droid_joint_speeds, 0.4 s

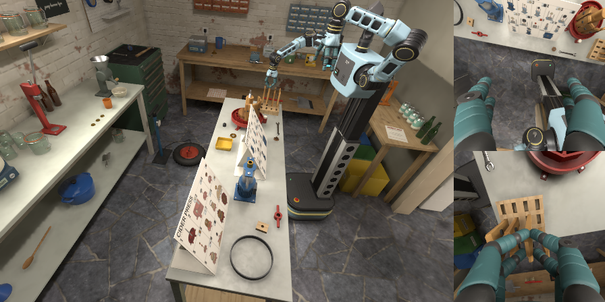R joints 98 72 -120 100 -92 67 -132, 440 -386 222, 0 0 -100, 94 -35 0, 0, tips 19 -6 129, 19 7 129, -19 12 131, -19 -11 131. L joints -4 140 35 97 -35 103 -58, 368 257 646, 0 0 -100, 0 -100 0, 112, tips 19 66 131, 19 -66 131, -19 -66 131, -19 66 131. Torso joints 921. Base. Camera 875 1337 1022, -5 -75 -66, -100 2 6

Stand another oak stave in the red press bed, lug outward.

[0.16, -0.46, 0.28, -0.28, 0.27, 0.40, 1.90, 1.00, 0.000, 0.000, 0.000, 0.000, -0.003, 0.000, 0.000, 0.000, 0.000, 0.000, 0.000, 0.000, 0.01, 0.00, 0.00, 0.01, 0.00, 0.00, 0.01, 0.00, 0.000, 0.000, 0.000, 0.000, 0.000, 0.000, 0.000, 0.000, 0.000, 0.000, 0.000, 0.000, 0.002, 0.000, 0.000, 0.000]
